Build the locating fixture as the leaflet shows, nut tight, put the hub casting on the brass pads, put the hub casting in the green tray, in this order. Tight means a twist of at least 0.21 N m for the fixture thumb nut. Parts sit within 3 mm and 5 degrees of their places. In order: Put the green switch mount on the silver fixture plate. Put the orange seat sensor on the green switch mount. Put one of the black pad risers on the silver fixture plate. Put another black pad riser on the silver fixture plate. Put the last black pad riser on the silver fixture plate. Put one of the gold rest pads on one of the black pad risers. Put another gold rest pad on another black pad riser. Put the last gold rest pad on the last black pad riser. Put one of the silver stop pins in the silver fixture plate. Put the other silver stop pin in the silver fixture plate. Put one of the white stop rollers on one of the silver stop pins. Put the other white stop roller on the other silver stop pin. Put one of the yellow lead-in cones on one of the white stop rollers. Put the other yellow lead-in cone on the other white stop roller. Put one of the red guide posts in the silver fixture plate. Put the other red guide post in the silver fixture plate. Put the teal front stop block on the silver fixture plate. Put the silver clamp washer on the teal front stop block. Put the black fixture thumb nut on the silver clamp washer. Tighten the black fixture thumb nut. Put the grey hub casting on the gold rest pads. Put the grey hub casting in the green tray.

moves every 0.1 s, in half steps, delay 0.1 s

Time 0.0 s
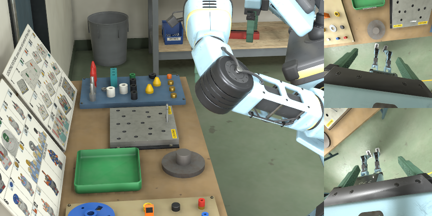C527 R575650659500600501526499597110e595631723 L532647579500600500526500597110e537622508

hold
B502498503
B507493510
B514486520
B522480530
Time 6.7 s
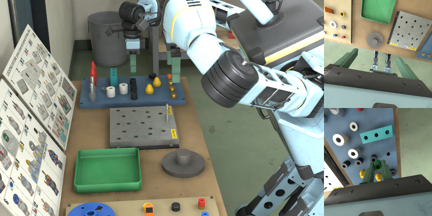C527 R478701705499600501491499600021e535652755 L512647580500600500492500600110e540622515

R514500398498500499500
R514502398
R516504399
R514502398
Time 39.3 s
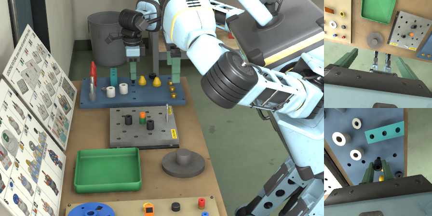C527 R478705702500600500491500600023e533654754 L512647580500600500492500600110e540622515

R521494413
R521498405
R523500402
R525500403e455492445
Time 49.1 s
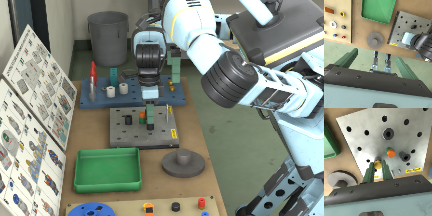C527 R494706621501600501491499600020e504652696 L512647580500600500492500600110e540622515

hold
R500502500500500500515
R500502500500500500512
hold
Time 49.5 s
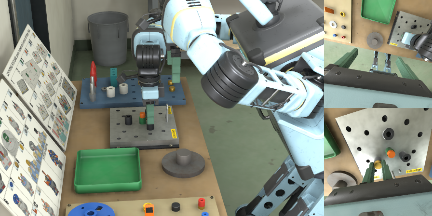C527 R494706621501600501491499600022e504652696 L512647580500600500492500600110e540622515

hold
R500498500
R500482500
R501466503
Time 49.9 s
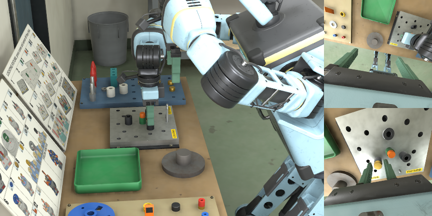C527 R494706621501600501491499600032e504652696 L512647580500600500492500600110e540622515

R505462518
R509470540
R517484567
R524500589
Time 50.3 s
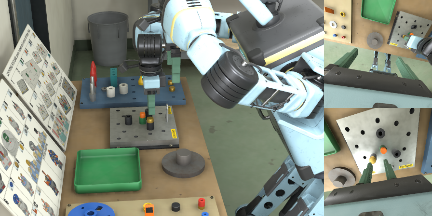C527 R496699627501600501491499600032e504649700 L512647580500600500492500600110e540622515

R524508599
R525510602e533502600
R525512602
R528512601
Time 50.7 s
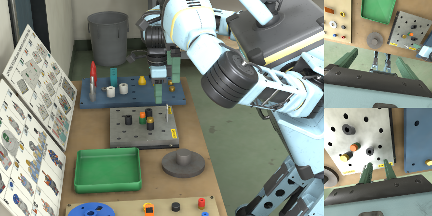C527 R501701648501600500491500600032e510650721 L512647580500600500492500600110e540622515

R528514601
R526512600502500501500
R526512600
R526512600e581504587
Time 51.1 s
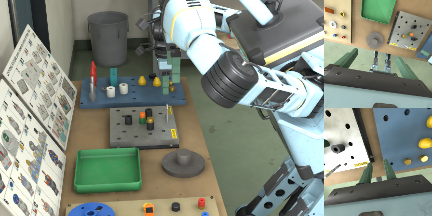C527 R507703670500600501491499600032e522652742 L512647580500600500492500600110e540622515

R524514596
R521516587
R516520562
R510520536
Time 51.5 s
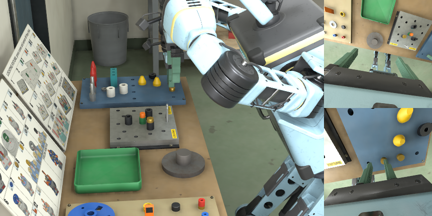C527 R512707690500600501491499600032e540654759 L512647580500600500492500600110e540622515

R504514515
hold
hold
hold
hold
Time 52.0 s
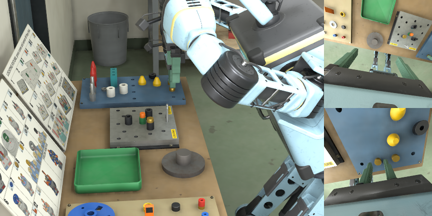C527 R513709693500600501491499600032e544656762 L512647580500600500492500600110e540622515

R500516500
R500528500499500502500
R500526500
R500516500
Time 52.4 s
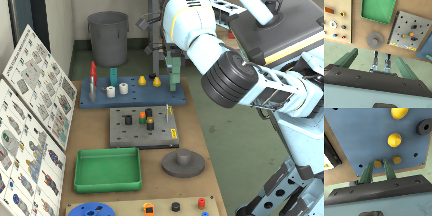C527 R513713693500600501491499600032e545657762 L512647580500600500492500600110e540622515

R500508500
hold
hold
R500500500500500500468
hold
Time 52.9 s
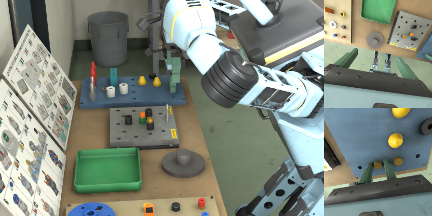C527 R513714693500600501491499600032e545658763 L512647580500600500492500600110e540622515

hold
hold
R500492500
R500474500
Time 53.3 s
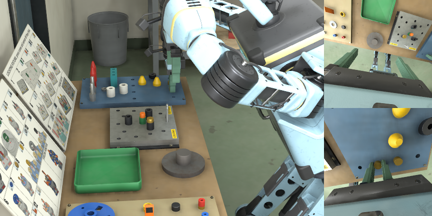C527 R513714693500600501491499600020e545658763 L512647580500600500492500600110e540622515

R496460492
R487458477
R474464456e449482468
R461476432e426482445
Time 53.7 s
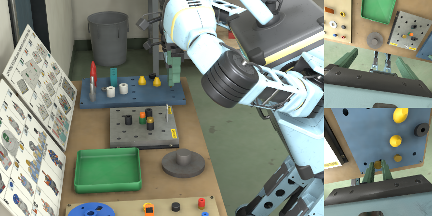C527 R511706690500600500491499600020e542655761 L512647580500600500492500600110e540622515

R453484417e416486431
R448488409e417490419
R448490409e425492415
R448488409498500499500e435492417
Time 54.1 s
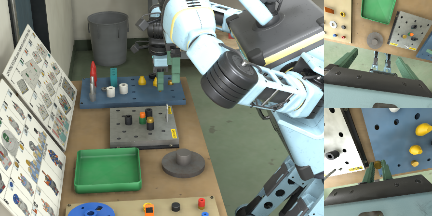C527 R501703672500600501491499600020e525652746 L511647580500600500492500600110e540622515

R450490410e444492416
R448490409
R447490411
R447490411
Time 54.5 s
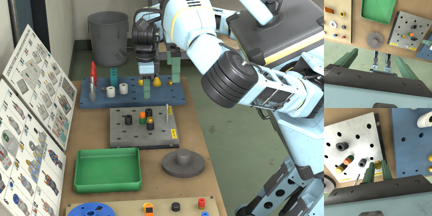C527 R489701652501600501491499600020e512650727 L512647580500600500492500600110e540622515

R450492413
R454496418
R462504435
R475512459
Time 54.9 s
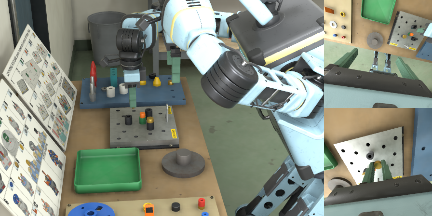C527 R479699633501600501491499600020e505650707 L512647580500600500492500600110e540622515

R485514480
hold
hold
hold
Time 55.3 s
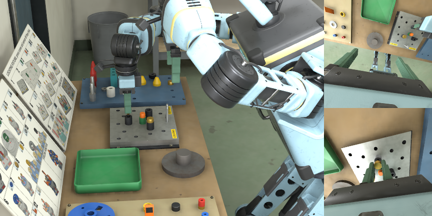C527 R476701629501600501491500600020e504651700 L512647580500600500492500600110e540622515

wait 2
R500502500
R500506500
R500510500
R500510500
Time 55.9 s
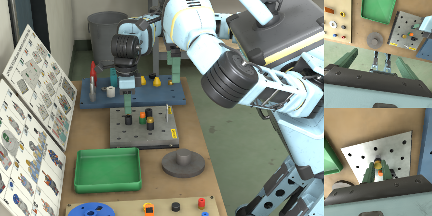C527 R476702629501600500491500600020e504651700 L512647580500600500492500600110e540622515

R500510500
R500512500
R500512500
R500510500
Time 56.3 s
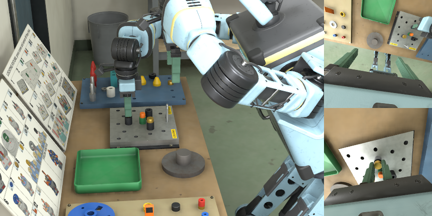C527 R477705629501600501491500600020e504652700 L512647580500600500492500600110e540622515

R500510500
R500508500
hold
hold
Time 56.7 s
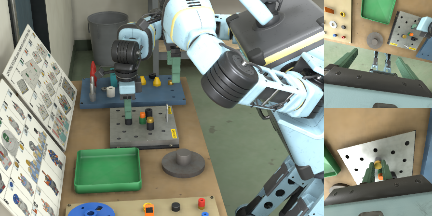C527 R476706629500600500491500600020e504653700 L512647580500600500492500600110e540622515

R500502500500500500515
R500502500500500500512
hold
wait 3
R500494500
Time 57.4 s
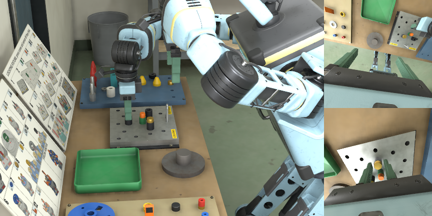C527 R476707629500600501491500600032e504654700 L512647580500600500492500600110e540622515

R500478500
R503464507
R510462521
R520472542
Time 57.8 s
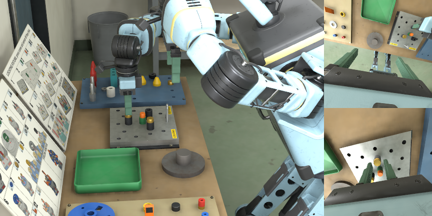C527 R477701630500600500491500600032e504652701 L512647580500600500492500600110e540622515

R531488567e514490568
R538500586e524496589
R541506593e531502594
R543510593
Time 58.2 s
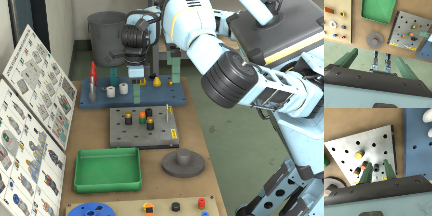C527 R484699646500600500491500600032e508649715 L512647580500600500492500600110e540622515

R545512594
R544510595
R544510595
R544512595
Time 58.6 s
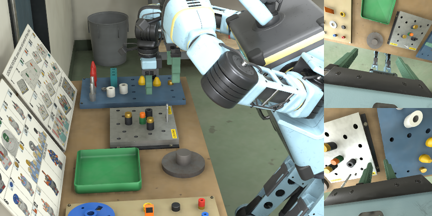C527 R494701666500600500491500600032e517651736 L512647580500600500492500600110e540622515

R542512594e573504581
R542510594
R542510594502500501500
R542512591
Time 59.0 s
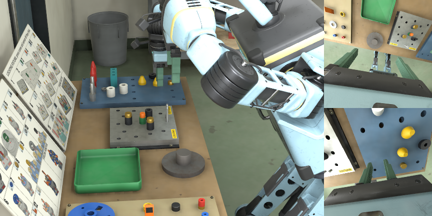C527 R503704687500600500491500600032e533653754 L512647580500600500492500600110e540622515

R541514586
R534516574
R522518549
R511518527
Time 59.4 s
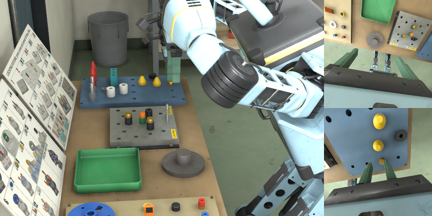C527 R511707704500600500491500600032e553655767 L512647580500600500492500600110e540622515

R503510509
R501504503
hold
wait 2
R500514500
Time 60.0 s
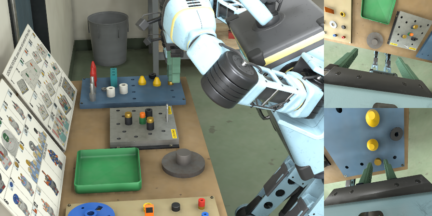C527 R512709706500600501491499600032e557656768 L512647580500600500492500600110e540622515

R503528499
R503528499
R500518500
hold
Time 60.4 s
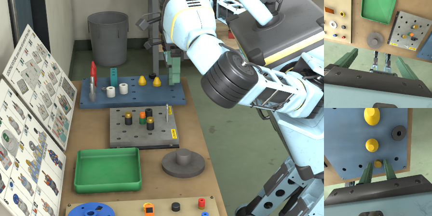C527 R512713706500600501491499600032e557657768 L512647580500600500492500600110e540622515

hold
R500500500500500500468
hold
hold
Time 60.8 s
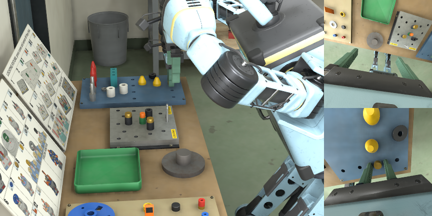C527 R512714706500600501491499600032e557657768 L512647580500600500492500600110e540622515

hold
R500498500
R500484500
R499466497
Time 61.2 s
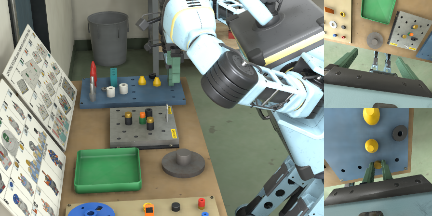C527 R512714707500600501491499600020e557657768 L512647580500600500492500600110e540622515

R498458489
R494458474e469482486
R483466447
R475476423
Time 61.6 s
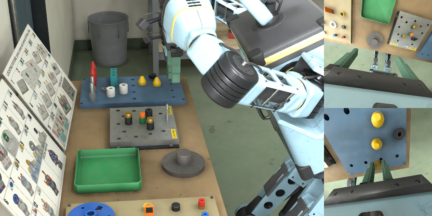C527 R511705702500600501491499600020e554655767 L512647580500600500492500600110e540622515

R473486409
R472490403
R474492403
R473492404498500499500e423488428
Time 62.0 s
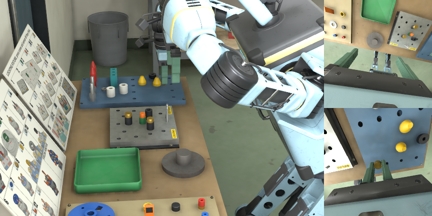C527 R505702683500600501491499600020e534653755 L511647580500600500492500600110e540622515

R472492403e429486423
R472490403e433488413
R472490403e442488415
R472490406
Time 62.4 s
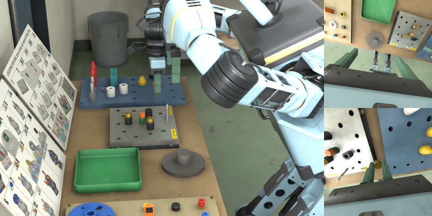C527 R499700661501600501491499600020e518650738 L511648580500600500492500600110e540622515

R473494412
R476502421
R483508443
R491512467
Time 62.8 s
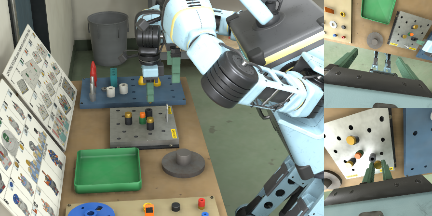C527 R493700643501600501491499600020e509649719 L512647580500600500492500600110e540622515

R496510488
hold
R500500500
hold
hold
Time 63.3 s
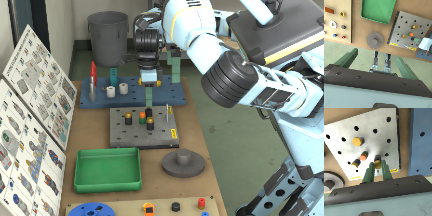C527 R493701640500600501491499600020e507650715 L512647580500600500492500600110e540622515

R500502500
R500506500501500498500
R500510500
R500510500
R500510500
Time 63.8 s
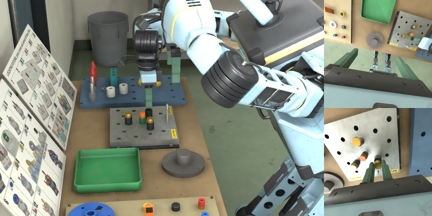C527 R493702640501600501491499600020e507651715 L512647580500600500492500600110e540622515

R500512500
R500512500
R500512500
R500510500
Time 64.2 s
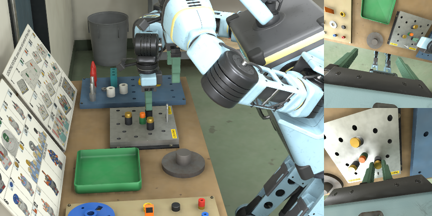C527 R493705640501600501491499600020e507652715 L512647580500600500492500600110e540622515

R500506500
R500502500
hold
hold
R500502500500500500514
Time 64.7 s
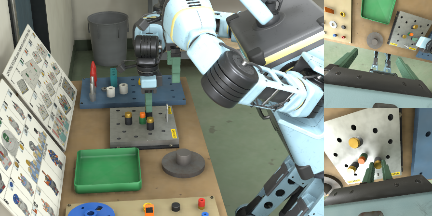C527 R493706640501600501491499600020e507653715 L512647580500600500492500600110e540622515

R500502500500500500512
hold
hold
R500494500
